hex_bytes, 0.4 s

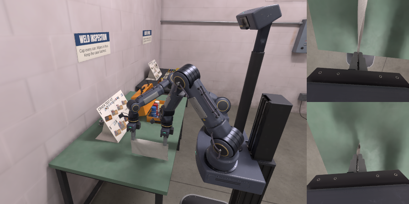R -116 665 929, -2 100 -6, 25 7 97, 2. L 87 665 877, -2 100 -7, 25 7 97, 2. Base. Camera 804, 1 40 92, 100 -2 0

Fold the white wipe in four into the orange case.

80592D9048F0802802F917F39238F68F87FE80BF92800800800
